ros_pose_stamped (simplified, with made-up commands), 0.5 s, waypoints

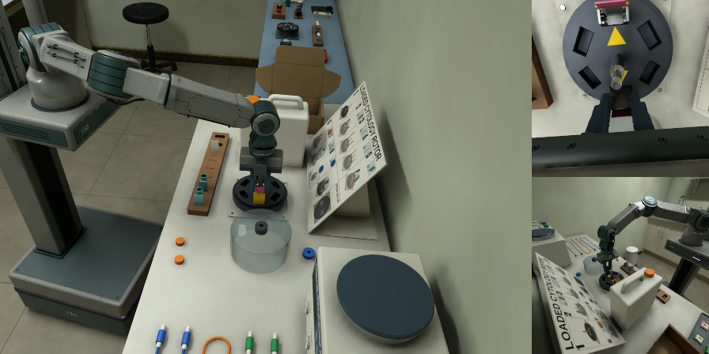R 712 -92 87, 1 -3 -100, 98 20 0, 24. Base. Camera 903 -927 857, -16 75 -65, 97 25 6
pose: {position: {x: 0.7121, y: -0.0916, z: 0.0872}, orientation: {x: 0.631, y: 0.775, z: -0.008, w: 0.012}}
gripper: {position: 0.0245}
base: {forward: 0.0000, left: 0.0000, turn_left: 0.000}

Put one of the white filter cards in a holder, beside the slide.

pose: {position: {x: 0.7125, y: -0.0907, z: 0.0871}, orientation: {x: 0.632, y: 0.775, z: -0.008, w: 0.012}}
gripper: {position: 0.0345}
